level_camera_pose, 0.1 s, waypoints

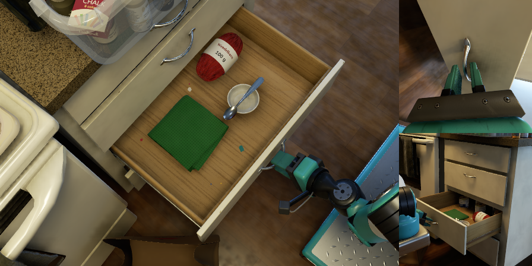R 155 1104 283, -66 50 56, -38 -87 32, 21. Camera 1171, -4 95 31, 100 4 0
R539776321434550556462413532021

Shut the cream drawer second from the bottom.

R538776321434550556462413532021
